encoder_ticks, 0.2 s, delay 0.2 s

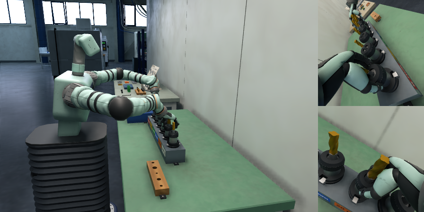R joints 73 74 -68 118 72 -61 97, 527 -178 139, 1 33 -95, 100 -2 0, 42, tips 13 12 104, 20 67 105, 5 67 105. L joints 80 71 -74 93 138 -64 -32, 527 204 139, 0 0 -100, -20 98 0, 42, tips 12 -12 105, 20 -67 105, 5 -66 105. Torso joints 222. Camera 239 -1313 576, 19 95 -26, 98 -20 1
2876,2890,1278,3390,2867,1355,3154,42,13,12,104,20,67,105,5,67,105,2962,2853,1211,3106,3613,1325,1679,42,12,-12,105,20,-67,105,5,-66,105,222

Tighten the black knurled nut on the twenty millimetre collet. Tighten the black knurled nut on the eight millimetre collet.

2887,2863,1272,3417,2832,1219,3374,27,17,53,88,18,45,100,4,46,98,2965,2814,1220,3037,3704,1212,1563,26,17,-50,91,18,-45,100,5,-44,98,223
